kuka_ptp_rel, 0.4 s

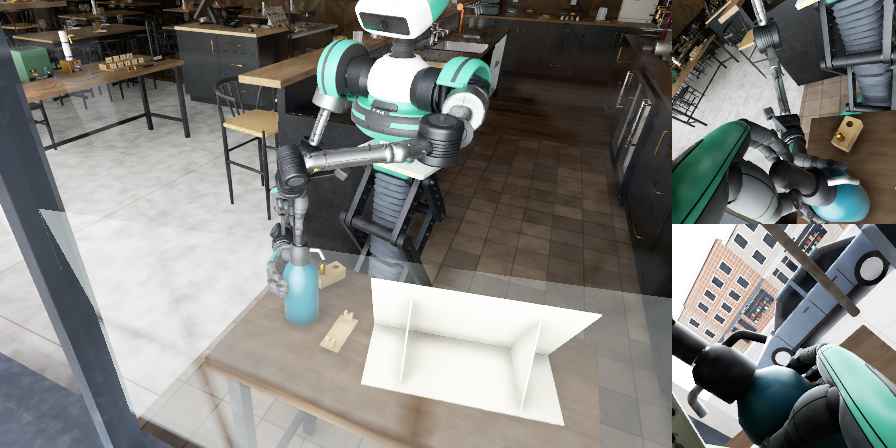R joints 20 11 -42 65 -22 22 131, 520 77 125, 10 99 0, 99 -10 0, 85, tips 15 -9 124, 21 91 126, 4 92 126, -13 91 122, -28 91 109. L joints 86 20 -86 51 121 -94 -97, 518 80 275, 0 0 -100, 64 77 0, 29, tips 15 -25 125, 24 -68 125, 6 -69 125, -10 -42 56, -22 -41 51. Torso joints 376. Base. Camera 1124 703 802, -66 -55 -52, -65 76 2

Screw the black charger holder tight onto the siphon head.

R: PTP_REL {A1 0.03, A2 0.13, A3 0.04, A4 -0.02, A5 0.06, A6 0.15, A7 0.13}
R: GRIP(70.1)
L: PTP_REL {A1 1.60, A2 17.79, A3 -4.21, A4 29.26, A5 -11.45, A6 32.26, A7 50.36}
L: GRIP(32.0)
L: SET_index({index_x 0.0, index_y 1.0, index_z 0.0})
L: SET_ring({ring_x 0.1, ring_y 1.0, ring_z 4.2})
L: SET_little({little_x -0.7, little_y 0.2, little_z 3.2})
